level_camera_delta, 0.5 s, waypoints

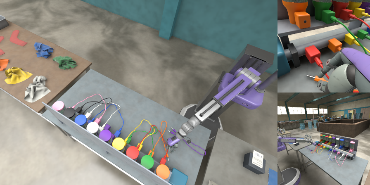R 334 1234 292, 12 86 -51, -99 6 -12, 0, tips 12 39 123, 21 55 121, 6 37 81, -9 31 78, -19 32 70. Base. Camera 1309, 5 83 56, 100 -6 0

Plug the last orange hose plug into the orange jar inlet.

R509500495499572503500t501498500i498503500m500500505r500500500l501500500 B500500500
